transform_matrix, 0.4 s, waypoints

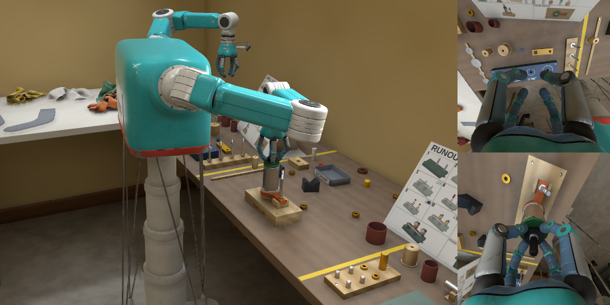R 328 -183 184, 0 1 -100, -95 32 0, 30, tips 0 -22 123, 22 0 124, 0 21 124, -21 0 123. L 352 396 328, 0 1 -100, 72 -69 0, 32, tips 0 23 124, 23 0 123, 0 -23 123, -22 0 123. Base. Camera -242 -1478 771, 29 88 -38, 95 -30 3
right matrix: -0.316 -0.949 0.000 0.328 -0.949 0.316 0.006 -0.183 -0.006 0.001 -1.000 0.184; gripper: 0.030; thumb: 0.000 -0.022 0.123; index: 0.022 0.000 0.124; middle: 0.000 0.021 0.124; ring: -0.021 0.000 0.123
left matrix: 0.694 0.720 0.004 0.352 0.720 -0.694 0.010 0.396 0.010 -0.004 -1.000 0.328; gripper: 0.032; thumb: 0.000 0.023 0.124; index: 0.023 0.000 0.123; middle: 0.000 -0.023 0.123; ring: -0.022 0.000 0.123
base: 0.000 0.000 0.000

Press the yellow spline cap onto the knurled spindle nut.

right matrix: -0.318 -0.948 0.001 0.332 -0.948 0.318 0.005 -0.191 -0.006 0.001 -1.000 0.234; gripper: 0.040; thumb: 0.000 -0.027 0.123; index: 0.027 0.000 0.123; middle: 0.000 0.027 0.123; ring: -0.026 0.000 0.123
left matrix: 0.694 0.720 0.004 0.351 0.720 -0.694 0.010 0.396 0.010 -0.004 -1.000 0.328; gripper: 0.033; index: 0.023 0.000 0.124; middle: 0.000 -0.024 0.123; ring: -0.023 0.000 0.124
